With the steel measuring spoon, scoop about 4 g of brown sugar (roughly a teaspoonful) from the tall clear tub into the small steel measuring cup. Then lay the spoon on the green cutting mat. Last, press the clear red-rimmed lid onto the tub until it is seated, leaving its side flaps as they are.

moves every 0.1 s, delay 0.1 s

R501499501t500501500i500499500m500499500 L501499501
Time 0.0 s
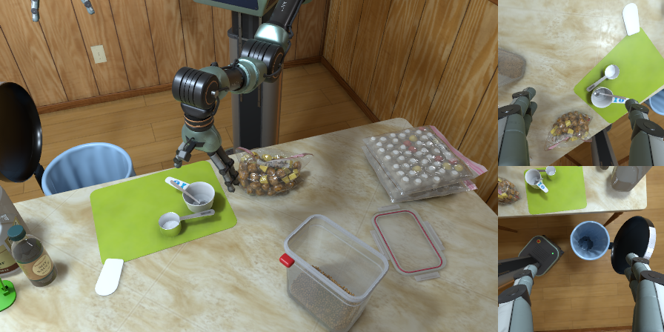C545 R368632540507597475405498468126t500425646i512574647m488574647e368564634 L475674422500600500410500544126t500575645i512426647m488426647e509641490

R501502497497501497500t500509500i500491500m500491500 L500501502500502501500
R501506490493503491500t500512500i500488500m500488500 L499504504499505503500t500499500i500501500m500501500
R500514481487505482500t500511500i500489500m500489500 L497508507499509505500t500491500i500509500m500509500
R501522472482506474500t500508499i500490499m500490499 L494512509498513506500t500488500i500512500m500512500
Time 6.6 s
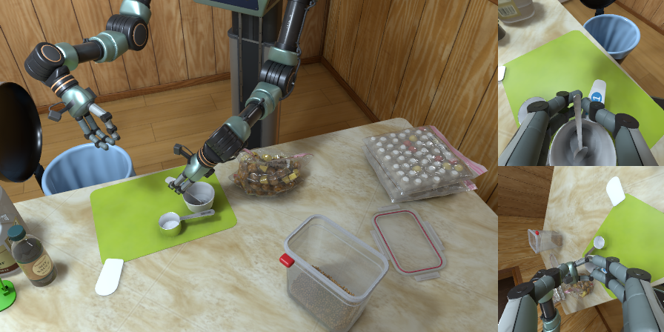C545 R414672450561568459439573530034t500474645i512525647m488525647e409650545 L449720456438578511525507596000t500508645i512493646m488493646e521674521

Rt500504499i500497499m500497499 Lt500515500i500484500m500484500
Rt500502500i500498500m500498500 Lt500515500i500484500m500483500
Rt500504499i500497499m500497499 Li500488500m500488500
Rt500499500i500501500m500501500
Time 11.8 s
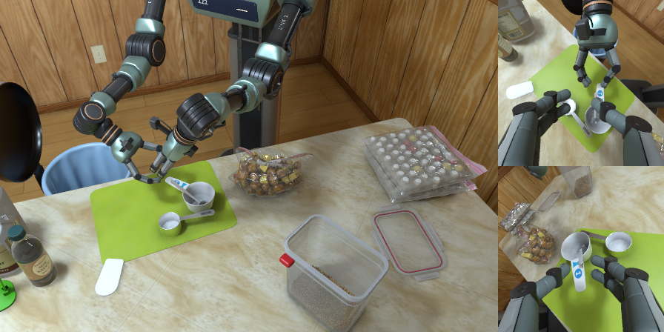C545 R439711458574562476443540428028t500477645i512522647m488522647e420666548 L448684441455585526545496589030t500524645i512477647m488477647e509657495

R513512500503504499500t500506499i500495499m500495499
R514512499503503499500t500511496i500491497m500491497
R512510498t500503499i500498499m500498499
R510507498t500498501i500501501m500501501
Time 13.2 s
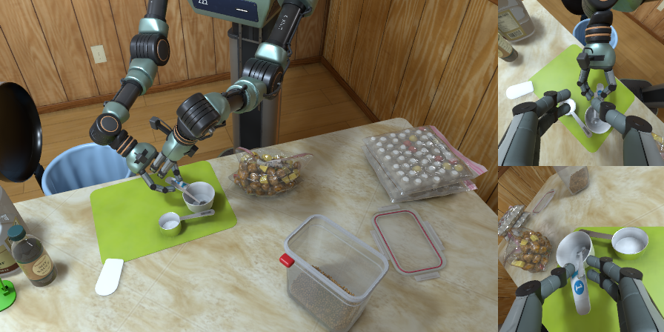C545 R446719456574562475441544432013t500484645i512514647m488514647e424665547 L448684441455585526545496589030t500524645i512477647m488477647e509657495

Rt500504500i500495500m500495500
Rt500504500i500495500m500495500
Rt500504500i500495500m500495500
Rt500504500i500495500m500495500
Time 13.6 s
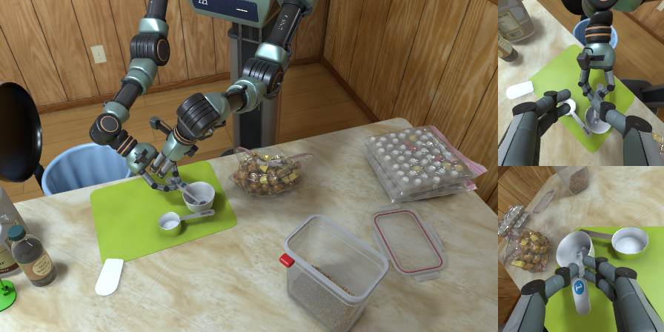C545 R446719456574562475441544432003t500489645i512509647m488509647e424665547 L448684441455585526545496589030t500524645i512477647m488477647e509657495

Rt500505500i500496500m500496500
Rt500501499i500498499m500498499
Rt500508496i500493497m500493497
Rt500515492i500488494m500488494
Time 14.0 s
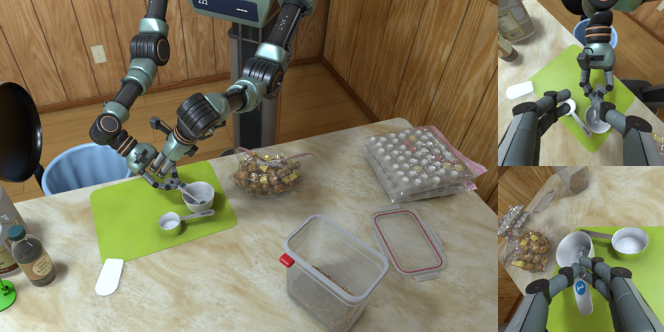C545 R446719456574562475441544432000t500492645i512505646m488505647e424665547 L448684441455585526545496589030t500524645i512477647m488477647e509657495

Rt500519489i500485492m500485492
Rt500517491i500487493
Rm500486493
R501498502t500515492
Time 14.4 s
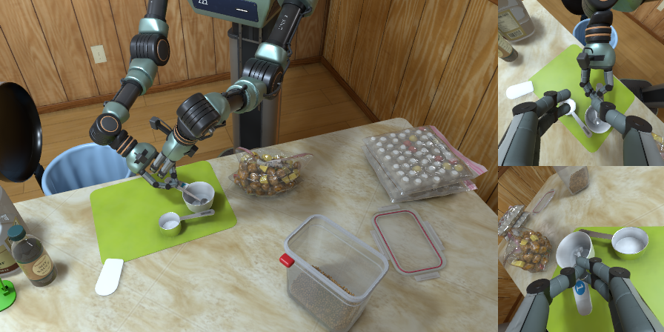C545 R446719456574562475441544432000t500497643i512501645m488503645e424665547 L448684441455585526545496589030t500524645i512477647m488477647e509657495

Rm500486493
Rt500515491
hold
hold
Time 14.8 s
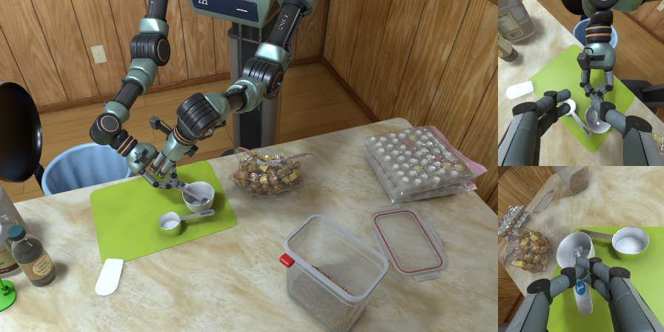C545 R447719457574562475441544432000t500497643i512501645m488503645e424665547 L448684441455585526545496589030t500524645i512477647m488477647e509657495

R500496502
R499493503
R499486503
R498480502
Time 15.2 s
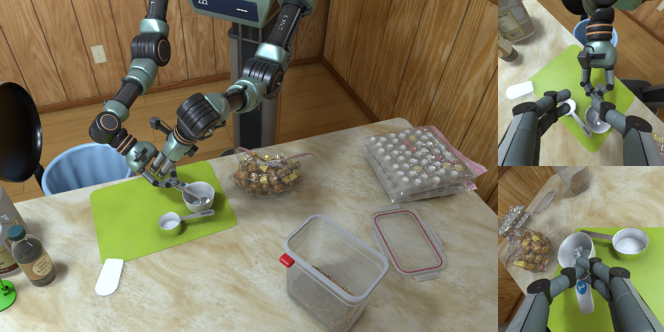C545 R446716457574562475441544432000t500497643i512501645m488503645e424666548 L448684441455585526545496589030t500524645i512477647m488477647e509657495

R498473502
R497469502
R495467502503503498500
R493469501507506495500
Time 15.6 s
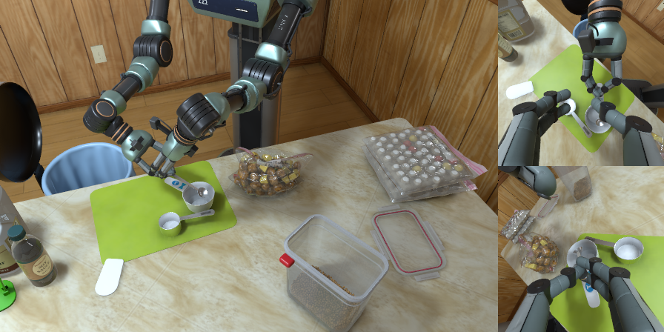C545 R445706457574562475440544433000t500497643i512501645m488503645e425667548 L448684441455585526545496589030t500524645i512477647m488477647e509657495

R491475500514512491500
R488480498519517489500 L500499501
R486486498524520487500
R484489498526522486500
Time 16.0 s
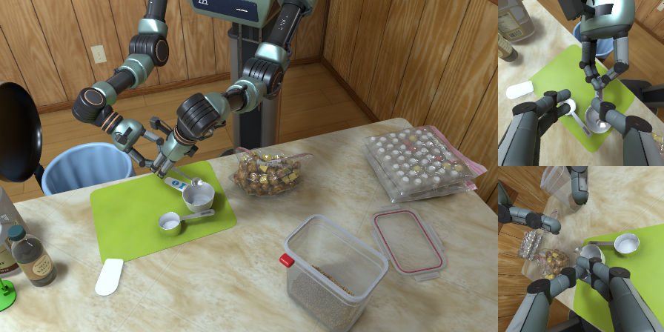C545 R441697456577558473436564457000t500497643i512501645m488503645e423666548 L448685441455585526545496589030t500524645i512477647m488477647e509657495

R484492498527523486500
R485493498526522487500
R486495498525521488500
R486496498525520488500
